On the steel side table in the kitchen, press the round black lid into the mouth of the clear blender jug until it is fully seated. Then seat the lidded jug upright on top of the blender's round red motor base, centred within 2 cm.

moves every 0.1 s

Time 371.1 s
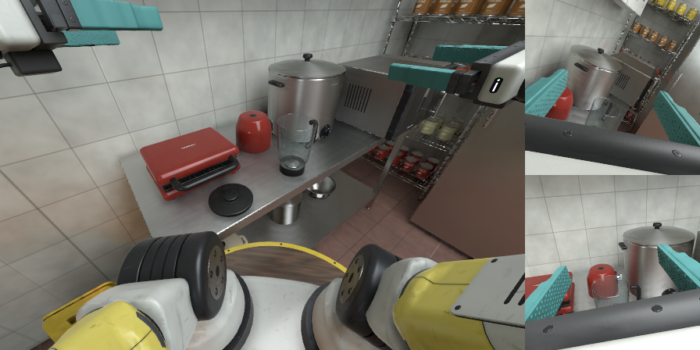C539 R569518358453507588587484547110e541489239 L454505344554507584583481448110e457519211

hold
R496502501499499500500
R490505504498497499500
R481510509497495497500
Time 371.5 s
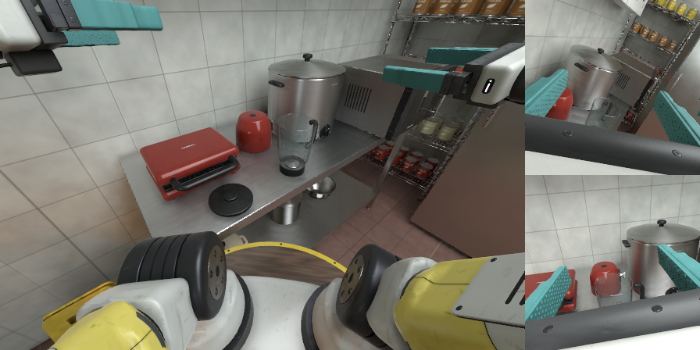C539 R566520360451509586585484550110e542489240 L454505344554507584583481448110e457519212

R471515513496492496500
R463521515495490496500
R459525516493489495500
R458528515493489494500
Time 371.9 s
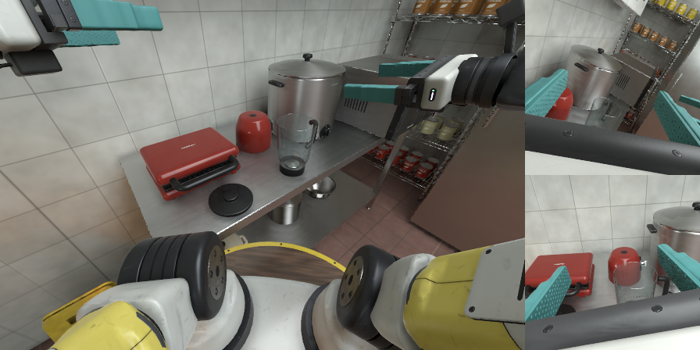C539 R552528366441519578577483562110e546487244 L454505344554507584583481448110e457519211

R458530514493488494500
R459532512493488495500
R460533510494488495495
R461535508494489495500
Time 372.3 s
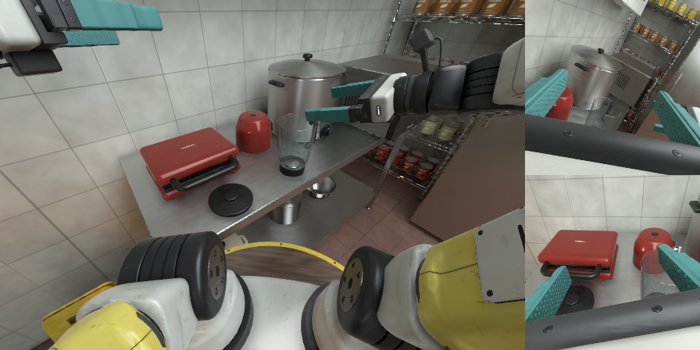C539 R531544372429533562561484578110e552484254 L454505344554507584583481448110e457519211

R462536507493489495488
R463537506493489495500
R464539504494490495482
R466540502495490495500
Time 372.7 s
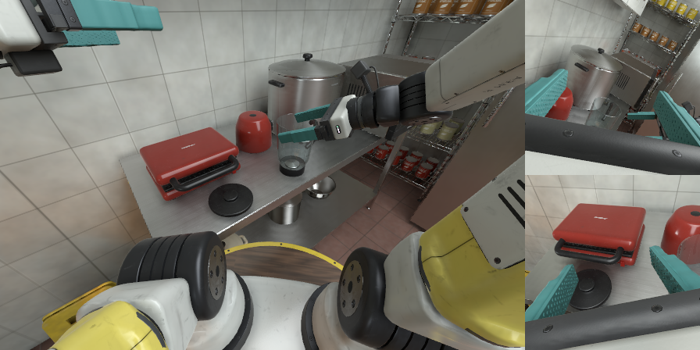C539 R515561374423544546546489588092e558481269 L454505344554507584583481448110e457519211

R468541500495490495494
R469542499494491495500
R470543497494491495495
R471544496495491496500
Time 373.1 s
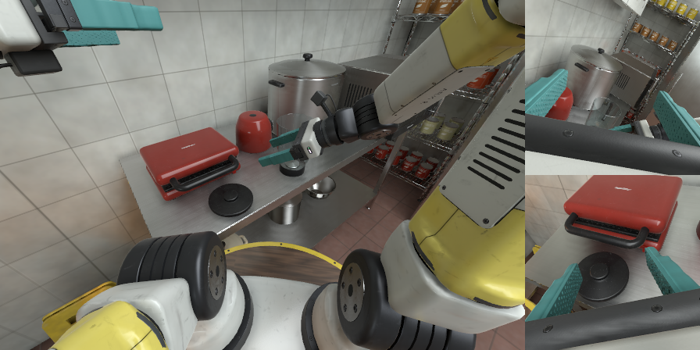C539 R501580374421553530532494595081e562482289 L454505344554507584583481448110e457519211

R472544495495492496495
R475542494495492496500
R477538494496492496500
R482530496497494497500
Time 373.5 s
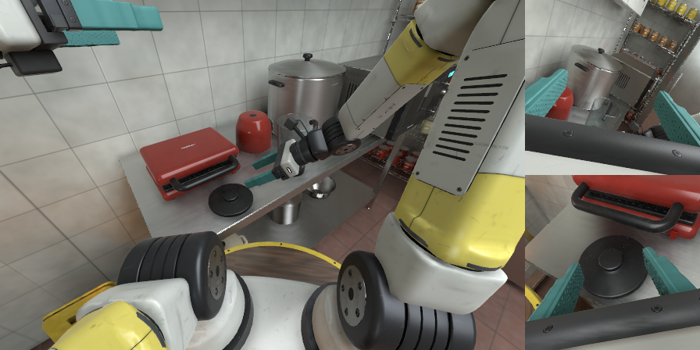C539 R490598372421559517520499598076e563486310 L454505344554507584583481448110e457519211

R488521497498497498500
R493511497499498499500
R498504498500499499497
hold
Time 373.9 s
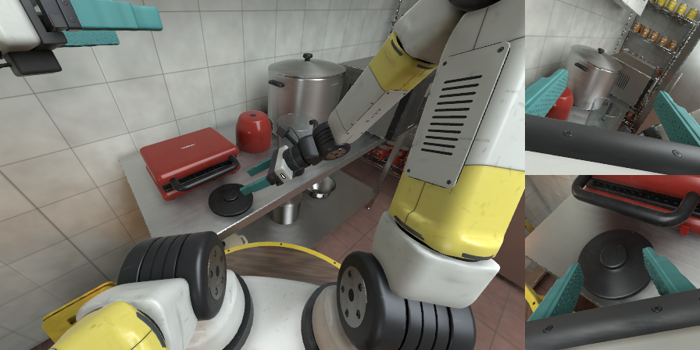C539 R488603371421560514517500599076e562489317 L454505344554507584583481448110e457520211

hold
R500499499500500500497
R500499499500500500497
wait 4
R501499499
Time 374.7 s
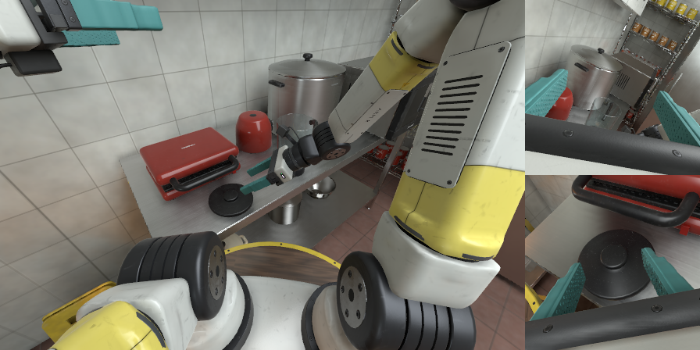C539 R488603371421560514517500599073e562489317 L454505344554507584583481448110e457519211

R501499498
hold
hold
R499500499
R495504500
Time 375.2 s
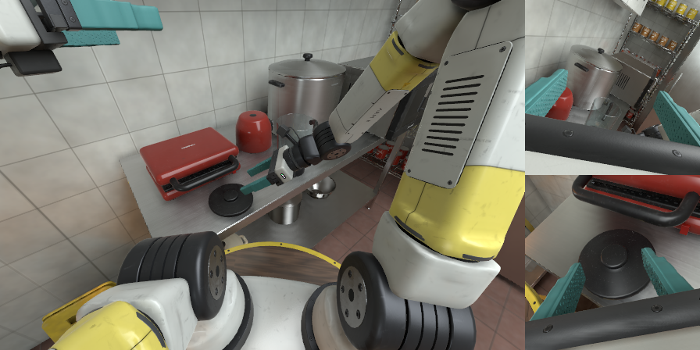C539 R488603371421560514517500599073e562489317 L454505344554507584583481448110e457519211

R490508501
R482515503
R477519503
R478519503
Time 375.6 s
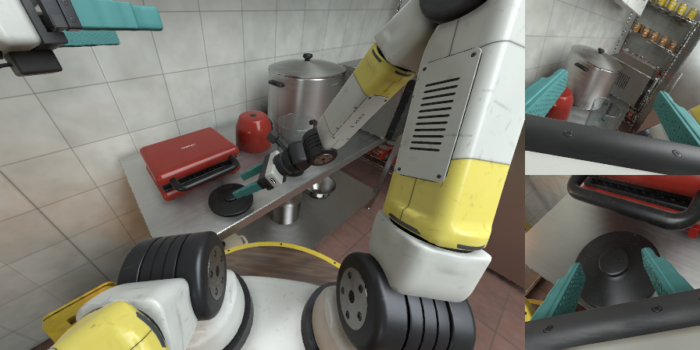C539 R481609373421560513517500599073e560493326 L454505344554507584583481448110e457519211

R482516502
R485512501
R489510501
R491509501
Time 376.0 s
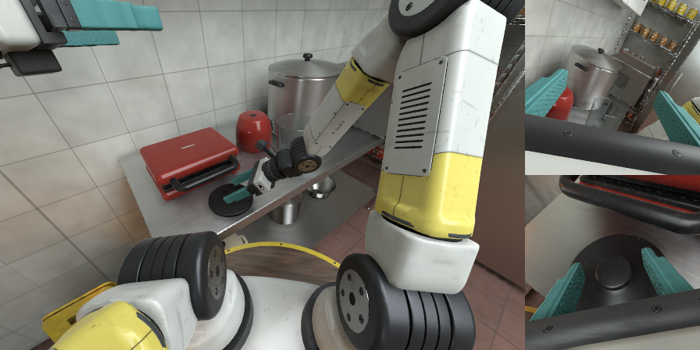C539 R474615374421560513517500599073e557497334 L454505344554507584583481448110e457520211

R493508501
R496504500
hold
hold
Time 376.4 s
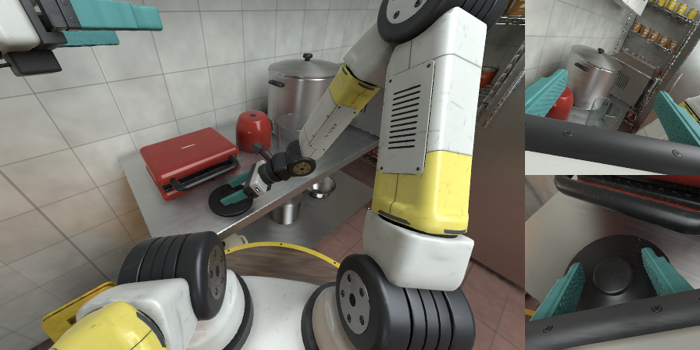C539 R472617374421560514517500599073e556499337 L454505344554507584583481448110e457520211

R500500499500500500460
R500500499500500500460
R501499499500500500460
R501499499
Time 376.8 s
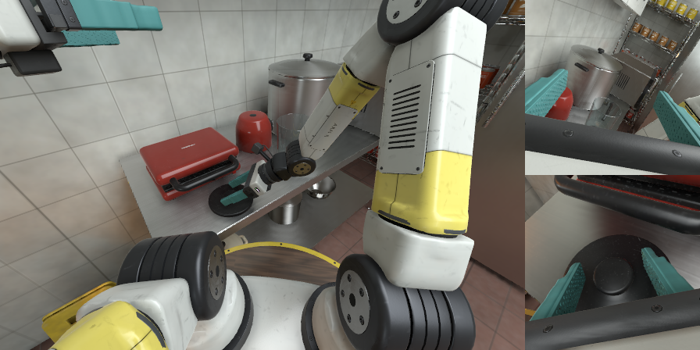C539 R472617374422560514517500599065e556499337 L454505344554507584583481448110e457520211

hold
R500500499500500500460
R500500499500501500490
R500500499500501500490
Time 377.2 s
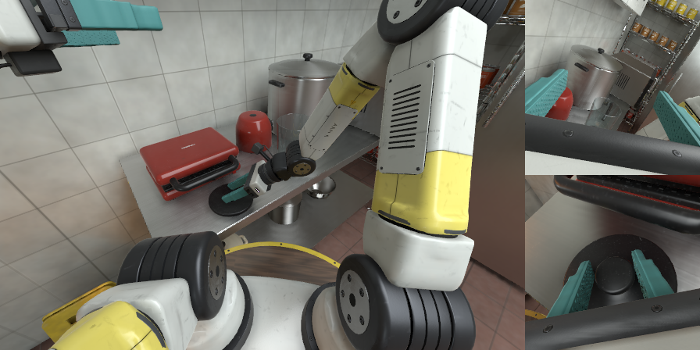C539 R472617374422560514518500598050e556499337 L454505344554507584583481448110e457519211

R500500499500500500490
hold
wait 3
R503493495
R507487490
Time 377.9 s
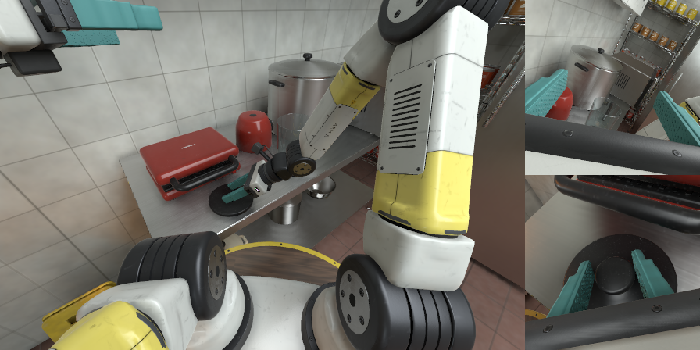C539 R472616373422561514518500598050e556498335 L454505344554507584583481448110e457519211

R514480481500501501500
R520475475500503501500
R521467482500506500500
R518460494500508500500
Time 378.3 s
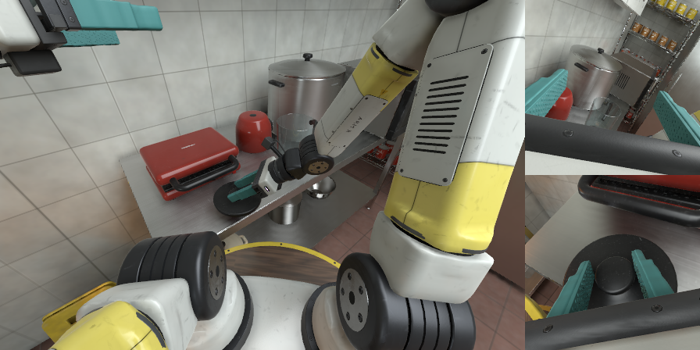C539 R479606366422560518523500597050e560489318 L454505344554507584583481448110e457520211

R511457512500509500500
R503457528500509500500
R500458536500510500500
R503458536500511500500
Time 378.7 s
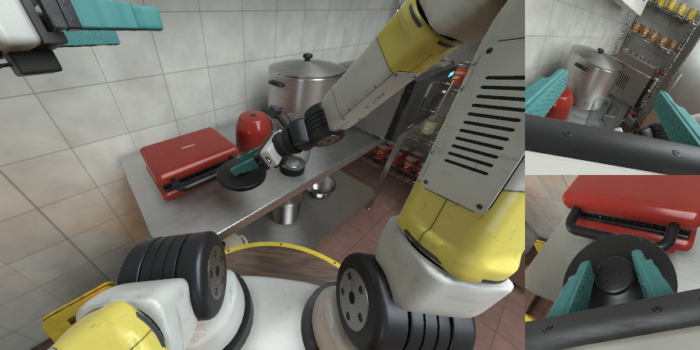C539 R482587376426561529536500593050e559483301 L454505344554507584583481448110e457519211

R509458533501514501500
R516460529501517501500
R522465521500518500500
R527472514500519500500
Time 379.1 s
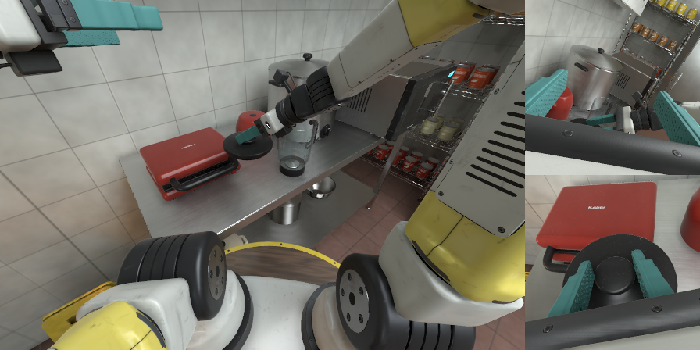C539 R489571389434560545557500582050e559481289 L454505344554507584583481448110e457519211

R530478509501519500500
R532482504501519500500
R534485500500519500500
R535488498500519500500
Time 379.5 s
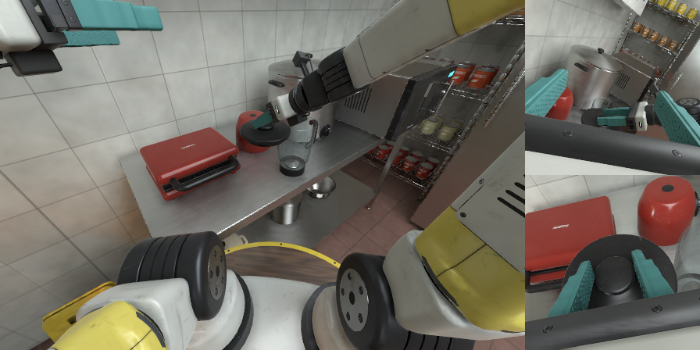C539 R502563392450560562578500562050e559481274 L454505344554507584583481448110e457519211

R536490497500519500500
R535492495500518500500
R529493495500514499500
R521495496500510499500
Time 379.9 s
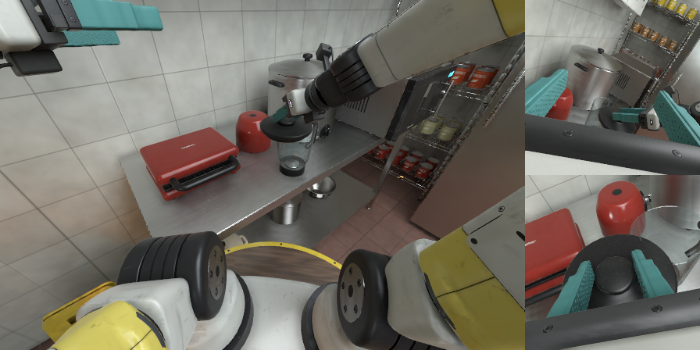C539 R517559390468560573591500541050e554482262 L454505344554507584583481448110e457519211

R511498498500506500500
R504499499
hold
hold
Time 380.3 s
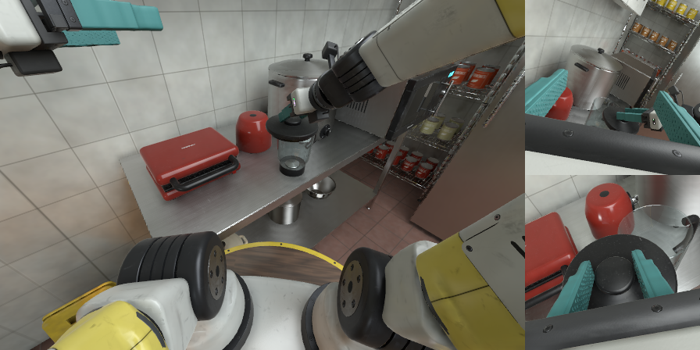C539 R520558390472560575593500536050e551482259 L454505344554507584583481448110e457519211

R502500506
R504500514
R507500524
R509501532
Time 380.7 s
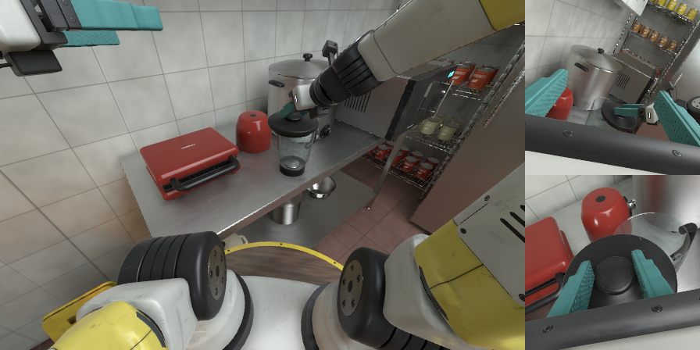C539 R522559398471560575593500536050e553481267 L454505344554507584583481448110e457519211

R511501537
R511501539
R511501538
R510500536
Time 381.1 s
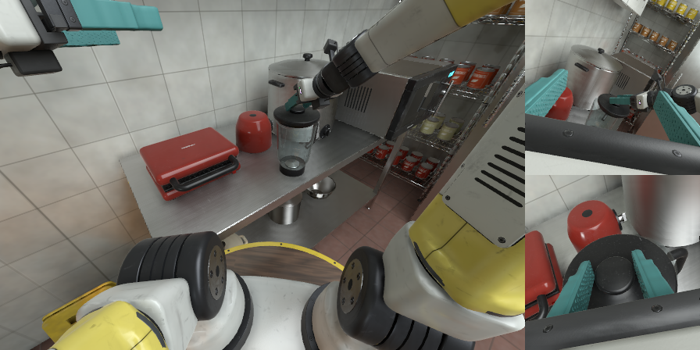C539 R527560415471560574593500536050e559481284 L454505344554507584583481448110e457519211

R507502528
R505505518
R502507509
R501510504
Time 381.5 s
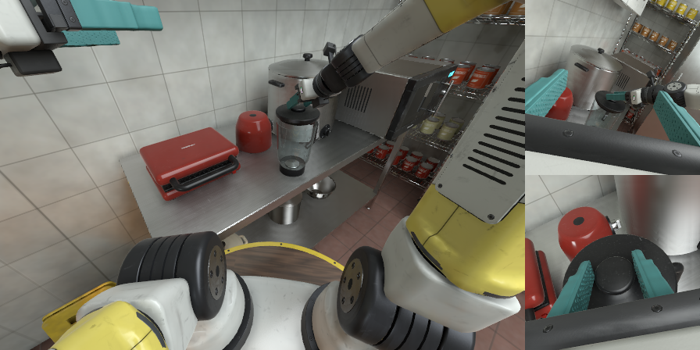C539 R528563423471560575593500536050e563483294 L454505344554507584583481448110e457519211

R501512501
R501512499
R500511498
R500510499
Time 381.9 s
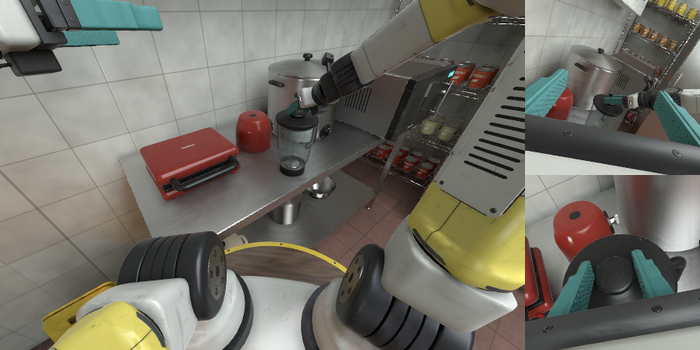C539 R529568423471560575593500536050e566484298 L454505344554507584583481448110e457519211

R500505499
hold
R500500498
hold
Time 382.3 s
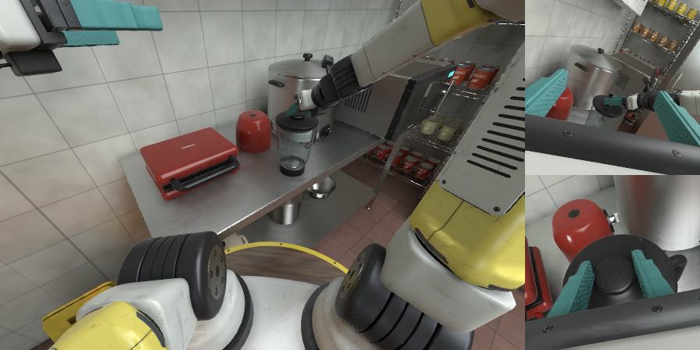C539 R529569423471560575593500536050e568484299 L454505344554507584583481448110e457519211

hold
R500504499
R500507499
R500512499
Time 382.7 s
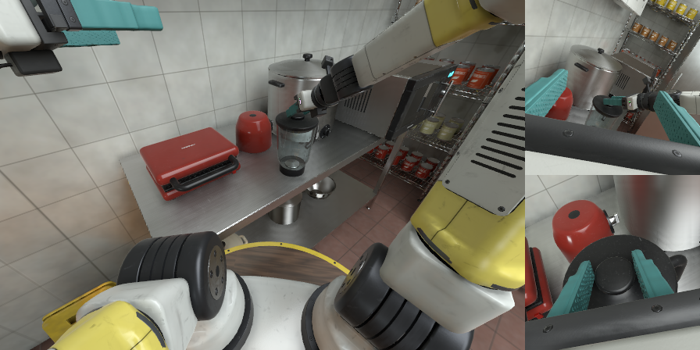C539 R529569423471559575593500536050e570485299 L454505344554507584583481448110e457519212

R500516499
R500519499
R500521499
hold
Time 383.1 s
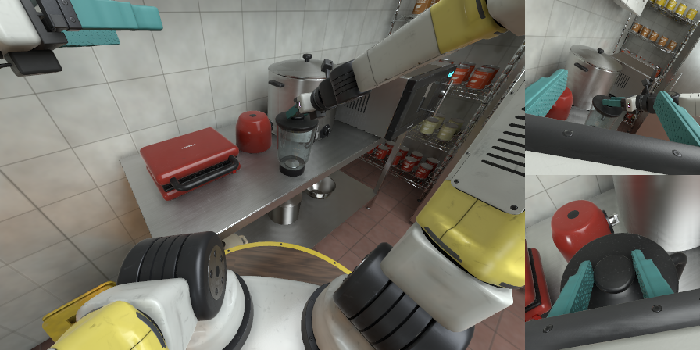C539 R529570424472558577594500535049e576487302 L454505344554507584583481448110e457519212

hold
R501513498
R500508498
R500503498497499499500
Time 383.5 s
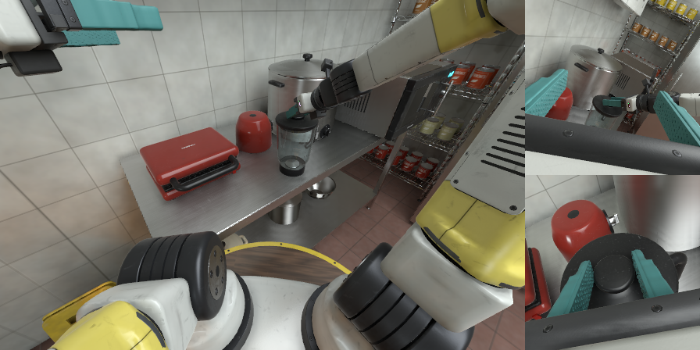C539 R529570424471558576593500535049e575487301 L454505344554507584583481448110e457519211

R500498498497499499520
R500497497
hold
R501500498500501500500
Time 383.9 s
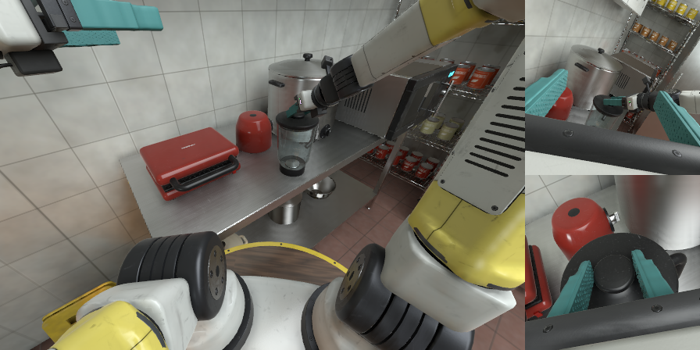C539 R529570423471560574593500536058e568484299 L454505344554507584583481448110e457519211

hold
hold
hold
hold
R503494494
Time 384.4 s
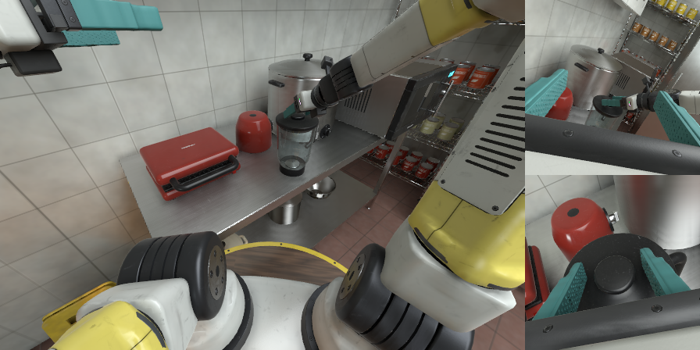C539 R529570423472560575593500536069e568484299 L454505344554507584583481448110e457519211

R506488488500499500500
R515484483500497500500
R528485483500495500500
R540492488500493500500
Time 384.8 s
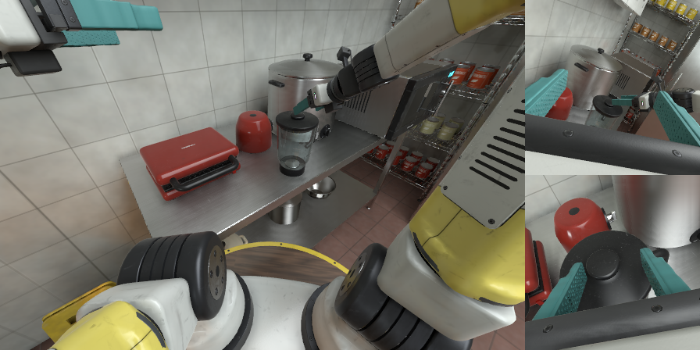C539 R538564417468560573591500541069e563482290 L454505344554507584583481448110e457519211

R548501494499490500500
R551507499499488500500
R549513502500487500489
R538523509500486500500e542518530
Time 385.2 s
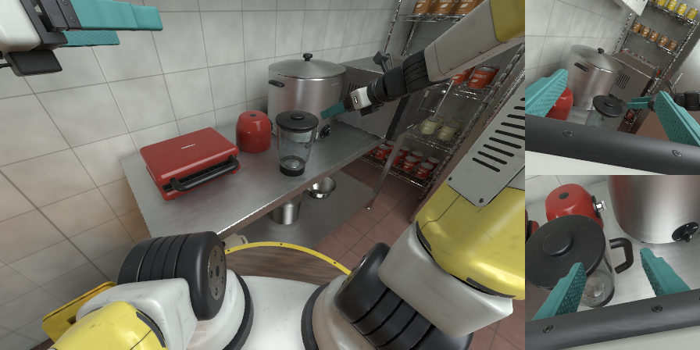C539 R559568417455561566583500556069e572485295 L454505344554507584583481448110e457519211

R524533517499486499477e548525538
R509537520500488499500e541527539
R495534519500491500495
R491525515500494500500
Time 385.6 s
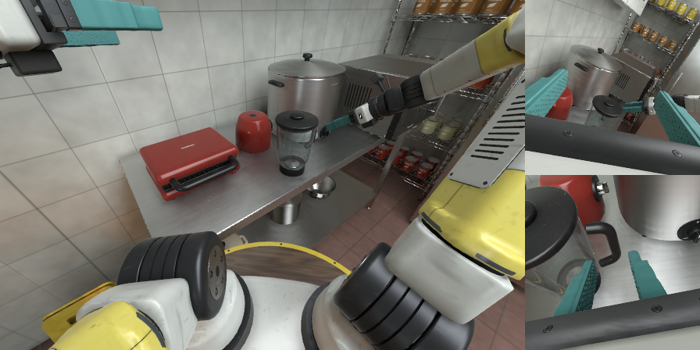C539 R561583426445561556572501570041e589496311 L454505344554507584583481448110e457519211

R493516509500496500500
R497507504
hold
R499499499
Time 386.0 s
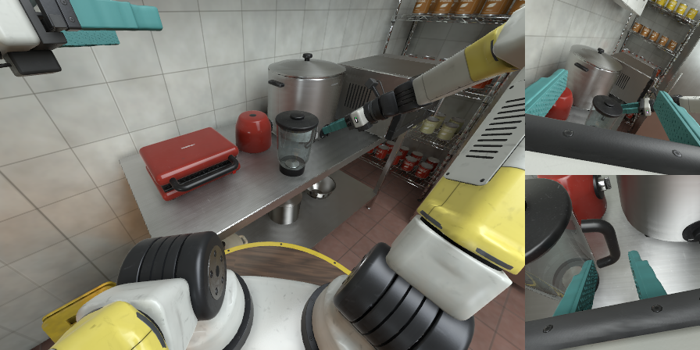C539 R560586428443561555570500571041e591499315 L454505344554507584583481448110e457520211

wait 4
R499499499
hold
hold
hold
R497502502
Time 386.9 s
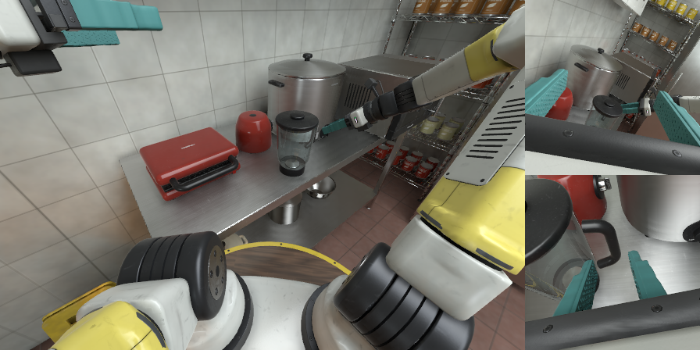C539 R560587428444561555570500571041e591499315 L454505344554507584583481448110e457520211

R493506507500499499500
R489511512500498499500
R487514515500498500500
R485515515
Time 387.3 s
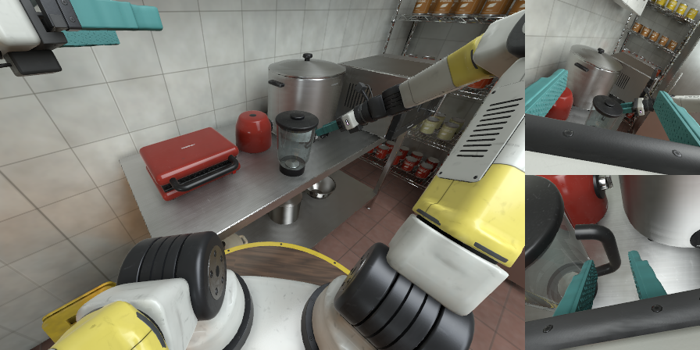C539 R555592434442562553568500573041e592503322 L454505344554507584583481448110e457520211

R485515514
R487512511
R490509508
R492507506
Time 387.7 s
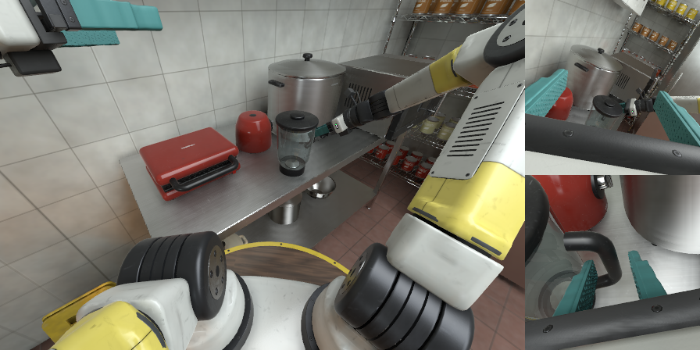C539 R549597439442562553568500573041e593507328 L454505344554507584583481448110e457520211

R493506505
R496503503
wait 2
R500499498500500500460
R500499499500500500460
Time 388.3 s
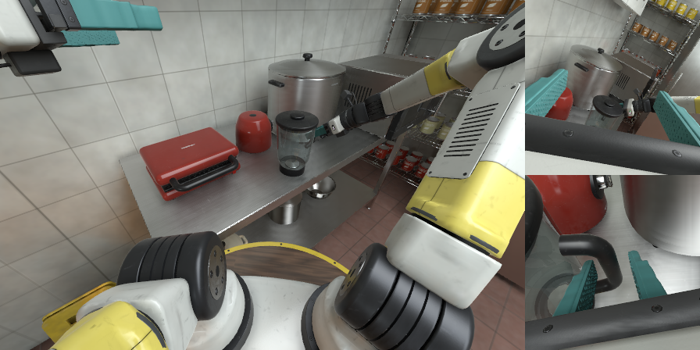C539 R548599440442562553568500573041e593508330 L454505344554507584583481448110e457520211

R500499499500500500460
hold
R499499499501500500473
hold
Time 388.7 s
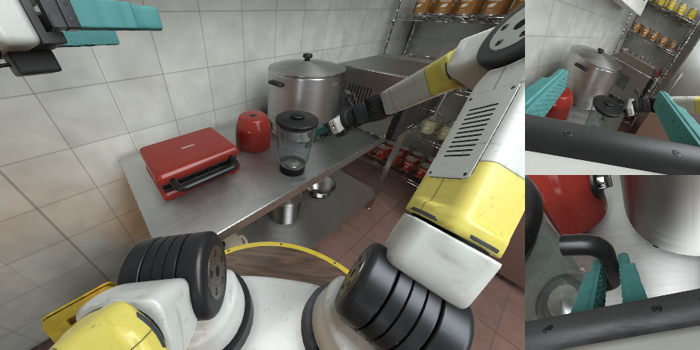C539 R548599440442562553568500573018e593508330 L454505344554507584583481448110e457520211

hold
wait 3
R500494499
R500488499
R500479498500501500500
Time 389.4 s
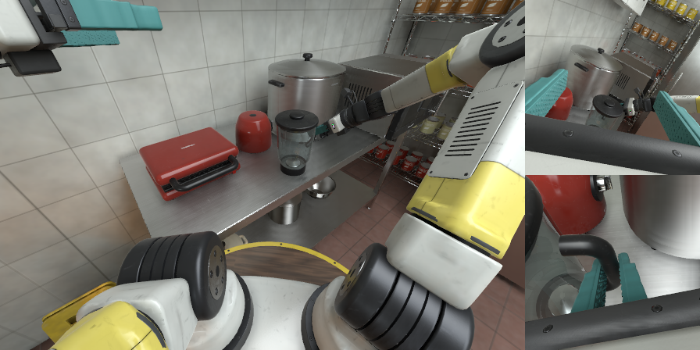C539 R548597440443562554568498573018e592507329 L454505344554507584583481448110e457520211

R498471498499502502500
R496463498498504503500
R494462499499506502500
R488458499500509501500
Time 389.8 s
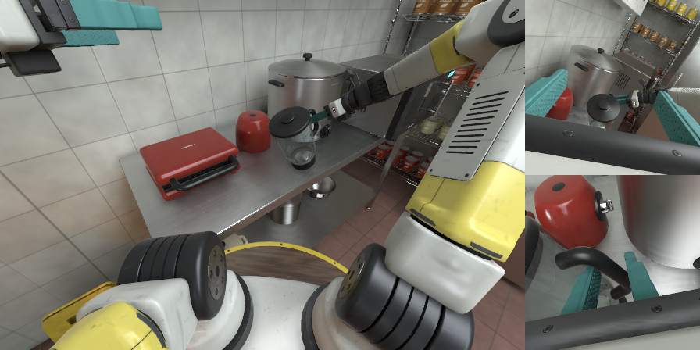C539 R546582440447562558574500568034e585500323 L454505344554507584583481448110e457520211

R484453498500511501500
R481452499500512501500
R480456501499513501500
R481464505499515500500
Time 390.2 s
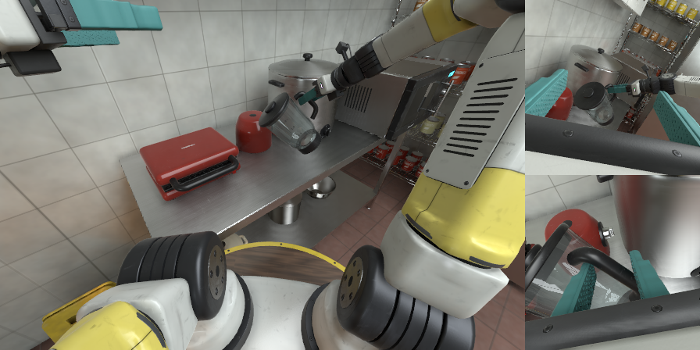C539 R538563441459562567585500552045e573490313 L454505344554507584583481448110e457520211

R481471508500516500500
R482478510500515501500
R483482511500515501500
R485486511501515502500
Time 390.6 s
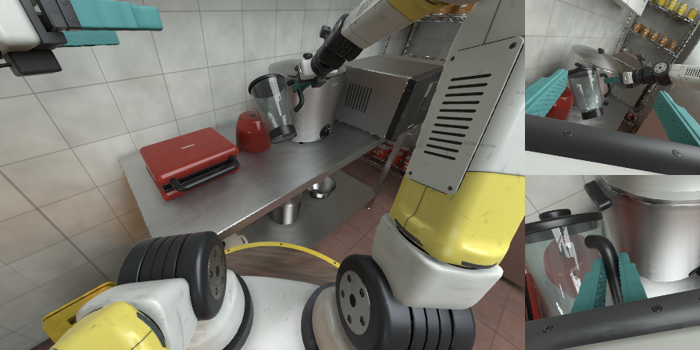C539 R530555445475563574595499532018e560486311 L454505344554507584583481448110e457520211

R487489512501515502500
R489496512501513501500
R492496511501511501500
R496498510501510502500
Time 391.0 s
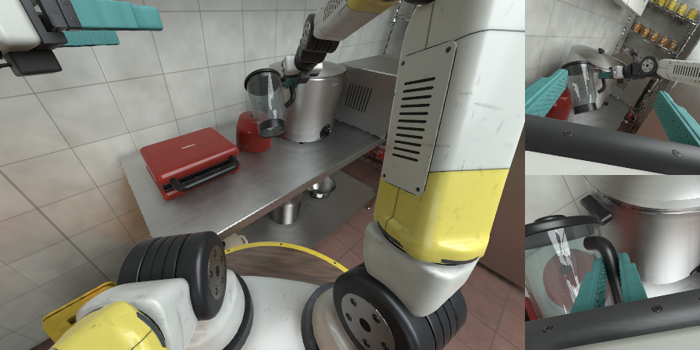C539 R525554450487563577598499517018e546486314 L454505344554507584583481448110e457519211

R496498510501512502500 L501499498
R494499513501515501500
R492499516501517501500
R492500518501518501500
